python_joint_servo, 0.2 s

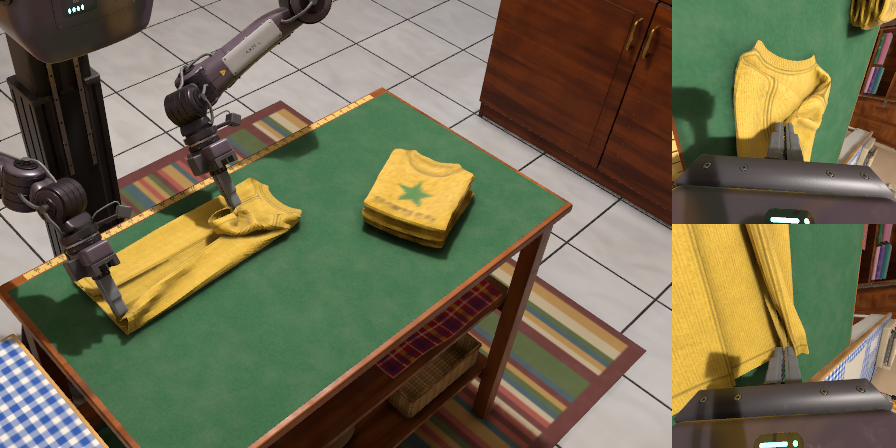R joints -21 27 -15 115 2 -49 -62, 462 -221 31, 66 0 -75, 75 0 66, 2. L joints 46 42 -118 119 54 -72 -32, 377 99 36, 67 0 -75, 75 0 67, 2. Torso joints 785. Base. Camera 1338 -623 1121, -49 53 -69, 69 72 6
right.servo_j([-0.374, 0.467, -0.254, 2.014, 0.037, -0.857, -1.077])
right.gripper.move(0.002)
left.servo_j([0.799, 0.727, -2.055, 2.076, 0.945, -1.259, -0.552])
left.gripper.move(0.002)
torso.move(0.785)
base.move(0.000, 0.000, 0.000)

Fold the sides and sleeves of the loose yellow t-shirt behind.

right.servo_j([-0.395, 0.476, -0.254, 2.032, 0.048, -0.852, -1.078])
right.gripper.move(0.000)
left.servo_j([0.812, 0.721, -2.073, 2.081, 0.966, -1.267, -0.560])
left.gripper.move(0.003)
